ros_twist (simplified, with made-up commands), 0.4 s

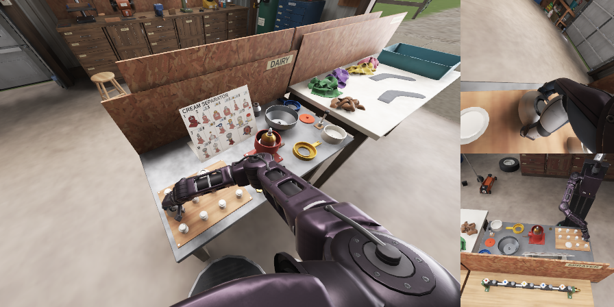R 424 125 20, -5 -7 -100, 50 86 -8, 57, tips 13 4 105, 20 76 105, 5 71 105, -8 34 48, -18 35 43. Base. Head -18 50. Camera 124 -25 679, 61 -20 -77, -31 -95 0

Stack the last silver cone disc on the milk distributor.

twist: {linear: {x: 0.007, y: -0.023, z: 0.110}, angular: {x: -0.02, y: 0.01, z: -0.07}}
gripper: {position: 0.042}
thumb: {thumb_x: 0.000, thumb_y: 0.000, thumb_z: 0.000}
index: {index_x: 0.000, index_y: 0.000, index_z: 0.000}
middle: {middle_x: 0.000, middle_y: 0.000, middle_z: 0.000}
ring: {ring_x: -0.002, ring_y: 0.003, ring_z: -0.001}
little: {little_x: 0.000, little_y: 0.000, little_z: 0.000}
cmd_vel: {linear: {x: 0.000, y: 0.000}, angular: {z: 0.000}}
head: {pan: 0.00, tilt: 0.00}
